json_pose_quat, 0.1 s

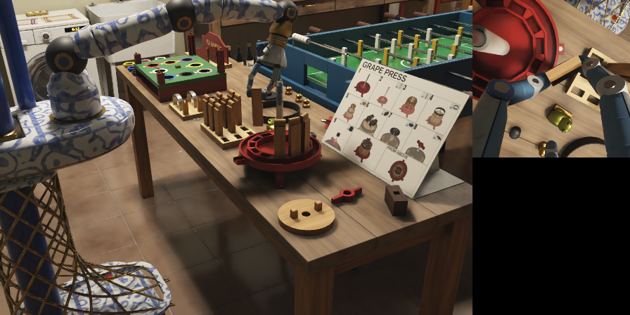R 589 -176 197, -41 -12 -90, 2 99 -14, 85, tips 0 -9 146, 34 17 155, -91 53 133. Base. Camera -161 -1427 707, 41 80 -45, 88 -48 -4
{"arm": {"position": [0.589, -0.176, 0.197], "rotation": [0.211, -0.027, -0.975, 0.067], "gripper": 0.085, "thumb": [0.000, -0.009, 0.146], "index": [0.034, 0.017, 0.155], "middle": [-0.091, 0.053, 0.133]}, "base": [0.000, 0.000, 0.000]}

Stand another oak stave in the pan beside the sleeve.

{"arm": {"position": [0.594, -0.184, 0.196], "rotation": [0.213, 0.082, -0.968, 0.101], "gripper": 0.071, "thumb": [0.000, -0.005, 0.144], "index": [0.023, 0.009, 0.153], "middle": [-0.091, 0.052, 0.134]}}
